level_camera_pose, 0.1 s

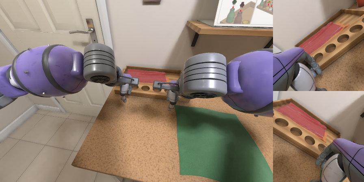R 137 299 259, 0 100 0, 23 0 97, 35, tips 15 22 125, 21 71 125, 4 72 126, -12 72 122. L -44 298 301, 0 100 0, -23 0 -97, 35, tips 15 -22 124, 21 -71 125, 4 -72 125, -13 -72 122. Base. Head 8 42. Camera 361, 0 67 74, 100 0 0
R534575315500600500523500597035t500500500i500500500m500500500r500500500 L489574325500600500477500403035t500500500i500500500m500500500r500500500 B500500500 E500500

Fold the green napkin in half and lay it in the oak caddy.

Rt501500500 Lt500501500i500499500 B498497500
